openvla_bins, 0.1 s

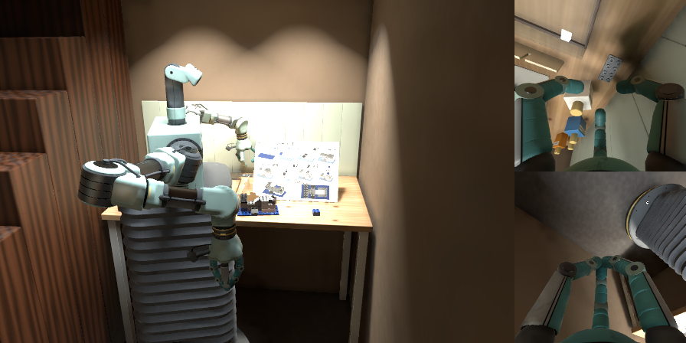R -80 299 1048, 2 94 34, -1 -34 94, 0, tips 0 -6 146, 7 6 146, -6 6 147. L -58 -45 2240, 17 91 38, -72 -15 68, 51, tips 0 33 134, 29 -17 134, -29 -17 134. Base. Camera 810, -1 -94 -34

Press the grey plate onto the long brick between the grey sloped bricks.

128 128 128 128 128 128 0 128 128 128 128 128 128 128 128 128 131 130 133 128 128 128 92 128 128 128 128 128 128 128 128 128 128 128 128
